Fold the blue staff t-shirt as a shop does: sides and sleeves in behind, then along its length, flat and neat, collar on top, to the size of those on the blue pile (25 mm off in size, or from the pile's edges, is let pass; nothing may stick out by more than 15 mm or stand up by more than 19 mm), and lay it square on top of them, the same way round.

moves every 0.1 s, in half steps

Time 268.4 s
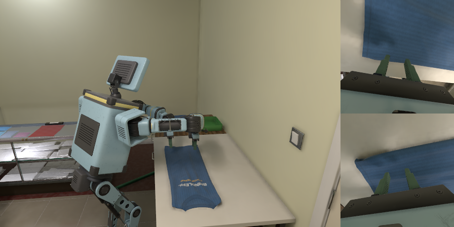C519 R543696616500600500509500400042e530617544 L497695618506599492510491401041e430629666

R503526503 L501522477507500494500
R503526503 L501524479507500494500
R500526502 L502526483507500494500
R500526502 L503526487507500494500
R500526502 L502528489507500496500
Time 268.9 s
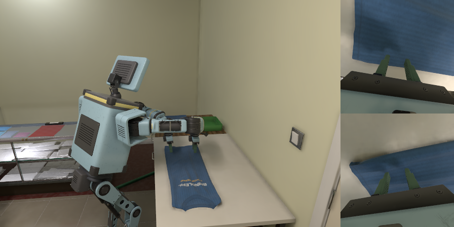C519 R543703616500600500509500400042e530620546 L497701614511599498509497400041e432632662

R500526500 L500528492505500497500
R500524500 L501530496
R500522500 L501530498502500500500e496532491
R500518500 L500526500e494536493
R500514500 L500524498e494530493
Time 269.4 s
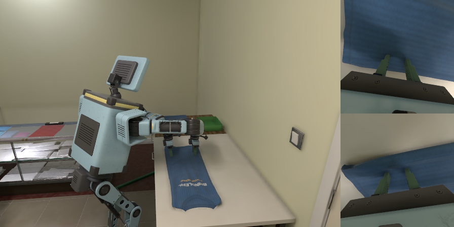C519 R543709616500600500509500400042e530623547 L497710612512599501509499400041e432638659

R500512500 L500518500e495522495
R500508500 L500512500e497518495
L500508502e498512499
R500506500
L500504500
hold
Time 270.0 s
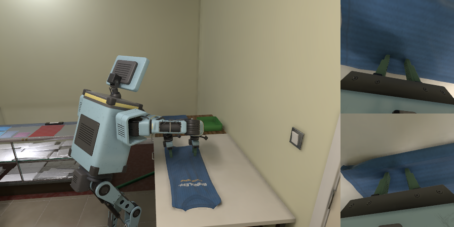C519 R543710617500600500509500400042e530624548 L497711612512599501509500400041e431642658

R500506500500502500495 L500504500500500500495
hold
hold
hold
R500506498499500502497 L500504500500500500497
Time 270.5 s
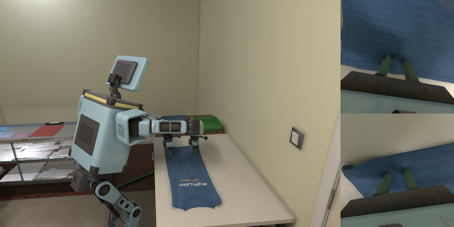C519 R543710617501600500509500400037e530624548 L497711612512599501509500400036e431642658

hold
R500506498500500500500
R500504498500500500496 L500504500500500500496
hold
hold
